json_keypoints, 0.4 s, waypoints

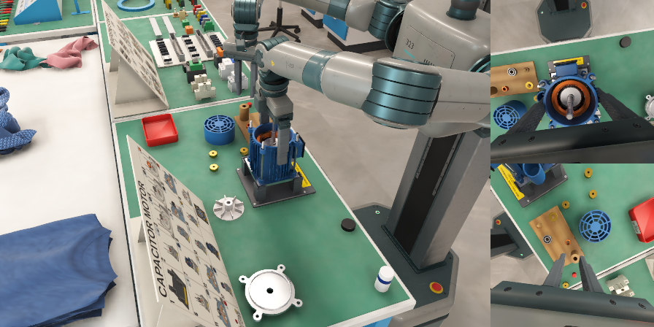R 518 -288 947, 0 1 -100, 79 -61 0, 35. L 542 4 958, -4 0 -100, 0 100 0, 114. Base. Camera 878 769 1621, -24 -71 -66, -95 32 0
{"right": {"points": [518.0, -289.0, 1067.3, 496.1, -271.7, 947.4, 539.3, -305.0, 947.2]}, "left": {"points": [546.4, 4.6, 1078.4, 541.6, 71.3, 958.4, 541.7, -62.6, 958.6]}, "base": [0.0, 0.0, 0.000]}

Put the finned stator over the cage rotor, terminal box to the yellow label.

{"right": {"points": [516.8, -289.0, 1068.0, 495.0, -271.8, 948.1, 538.3, -305.0, 947.9]}, "left": {"points": [545.2, 5.2, 1079.3, 540.3, 77.0, 958.7, 540.5, -68.9, 960.0]}, "base": [0.0, 0.2, 0.000]}
